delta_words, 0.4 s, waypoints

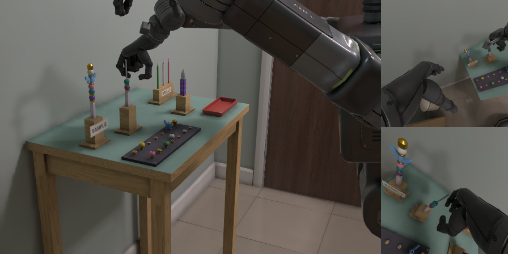R -155 368 1328, 0 100 1, -91 0 42, 15, tips 17 26 106, 17 68 108, 7 43 74, -10 40 65, -21 40 59. L -83 130 1016, 0 100 0, 97 0 -26, 96, tips 15 12 123, 21 -106 124, 4 -106 125, -13 -107 122, -28 -104 102. Camera 507, 0 36 93, 100 -1 0

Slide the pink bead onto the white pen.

R right 54 down 4 near 31 tipaway 0 open 1t500499500i500500500m500500500r500501500l500500500 L right 0 tipaway 0
